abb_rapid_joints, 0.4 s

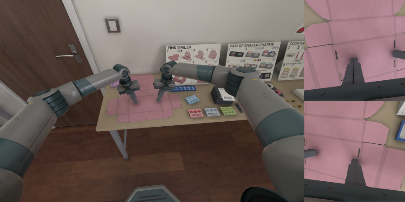R joints 77 24 -95 71 -89 68 -136, 707 -106 23, -1 21 -98, 4 -98 -21, 0. L joints 69 19 -80 72 78 -76 53, 704 55 23, 1 -22 -98, 5 -98 22, 0. Torso joints 734. Base. Head -5 48. Camera 136 -7 657, 66 -6 -75, -9 -100 0
T_ROB_R: MoveAbsJ [77.4,24.1,-94.8,71.4,-89.0,68.3,-136.3], vmax, fine, tool0;
T_ROB_R: g_MoveTo 0.0;
T_ROB_L: MoveAbsJ [69.3,19.5,-79.8,71.7,77.8,-76.4,52.6], vmax, fine, tool0;
T_ROB_L: g_MoveTo 0.0;
Set_torso [734.5];
Set_base [0.0,0.0,0.0];
Set_head [-5.1,48.0];

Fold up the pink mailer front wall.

T_ROB_R: MoveAbsJ [76.4,24.6,-95.2,72.8,-90.2,67.1,-135.0], vmax, fine, tool0;
T_ROB_L: MoveAbsJ [68.1,19.9,-80.0,72.7,77.1,-75.7,52.6], vmax, fine, tool0;
T_ROB_L: g_MoveTo 5.0;
